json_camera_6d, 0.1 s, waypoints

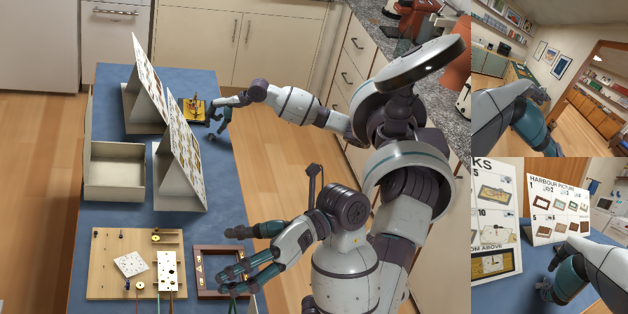R -90 -127 2453, -36 88 32, -82 -46 33, 21, tips 22 29 154, 23 87 155, 9 54 93. L -12 186 1095, -95 22 20, 7 -48 87, 119, tips 21 14 152, 30 -130 154, 6 -130 154. Base. Camera 1396, 15 -80 -58
{"right": {"position": [-0.090, -0.127, 2.453], "rotation": [-0.438, 0.144, -0.887, -0.825, -0.456, 0.334], "gripper": 0.021, "thumb": [0.022, 0.029, 0.154], "index": [0.023, 0.087, 0.155], "middle": [0.009, 0.054, 0.093]}, "left": {"position": [-0.012, 0.186, 1.095], "rotation": [-0.292, -0.848, -0.443, 0.075, -0.481, 0.873], "gripper": 0.119, "thumb": [0.021, 0.014, 0.152], "index": [0.030, -0.130, 0.154], "middle": [0.006, -0.130, 0.154]}, "base": [0.000, 0.000, 0.000]}

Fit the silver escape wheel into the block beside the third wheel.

{"right": {"position": [-0.087, -0.128, 2.460], "rotation": [-0.319, -0.124, -0.940, -0.816, -0.469, 0.339], "gripper": 0.021, "thumb": [0.022, 0.029, 0.154], "index": [0.023, 0.086, 0.155], "middle": [0.009, 0.054, 0.092]}, "left": {"position": [-0.011, 0.185, 1.094], "rotation": [-0.291, -0.848, -0.443, 0.070, -0.481, 0.874], "gripper": 0.119, "thumb": [0.021, 0.013, 0.152], "index": [0.030, -0.130, 0.154], "middle": [0.006, -0.130, 0.154]}, "base": [0.000, 0.000, 0.000]}
